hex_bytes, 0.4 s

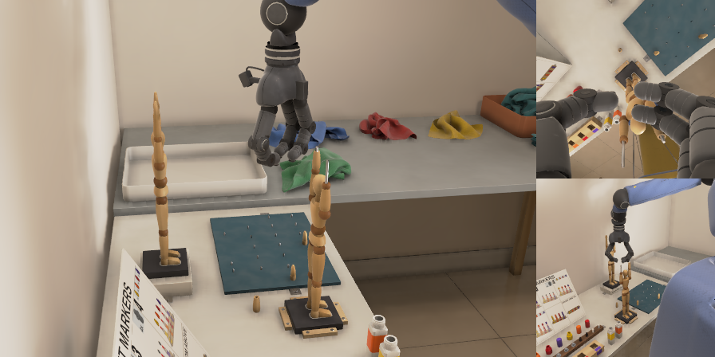R 28 390 1014, 0 100 -1, 58 0 81, 16, tips 0 -20 159, 15 19 160, -15 18 160. Camera 709, 1 39 92, 100 -2 0

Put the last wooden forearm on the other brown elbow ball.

90471EC5B8037FC7B6E47800800800800800800800800800
